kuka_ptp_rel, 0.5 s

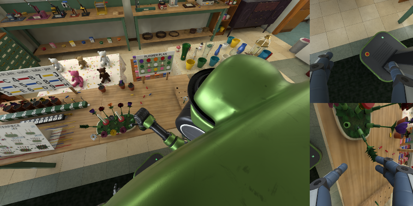R joints -12 -18 124 7 -110 42, 405 -197 1023, 49 -22 -84, 73 -43 54, 65, tips 0 -42 145, 12 41 147, -12 40 146. L joints 67 -13 54 1 -87 -40, 159 230 707, 30 -34 -89, -78 -62 -3, 126, tips 0 75 145, 12 -74 147, -12 -74 147. Torso joints 816. Base. Head -42 57. Camera 98 -62 1811, 40 -35 -85, -67 -75 0

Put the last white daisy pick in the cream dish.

R: PTP_REL {A1 24.20, A2 -0.70, A3 -0.84, A4 -12.08, A5 -0.30, A6 -40.74}
R: GRIP(65.8)
L: PTP_REL {A1 -0.07, A2 0.01, A3 0.00, A4 0.04, A5 0.00, A6 0.06}
